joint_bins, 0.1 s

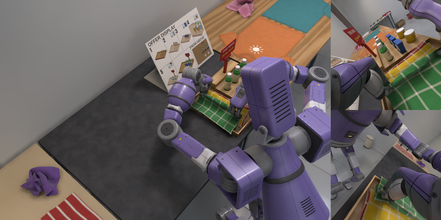R joints 123 55 -78 119 120 -74 -47, 398 -97 73, 0 0 -100, -33 94 0, 0, tips 15 44 125, 21 57 125, 2 51 127, -13 48 122. L joints 118 21 -67 81 88 -72 -15, 589 -36 78, 0 0 -100, -33 94 0, 0, tips 16 -30 123, 20 -44 123, 4 -42 123, -12 -47 121. Torso joints 274. Base. Camera -276 647 1256, 57 -30 -77, -49 -87 -3

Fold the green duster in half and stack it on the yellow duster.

127 131 128 127 128 127 124 0 128 128 128 128 128 128 128 128 128 128 128 128 128 124 128 124 127 129 127 0 128 128 128 128 128 128 128 128 128 128 128 128 128 128 128 128
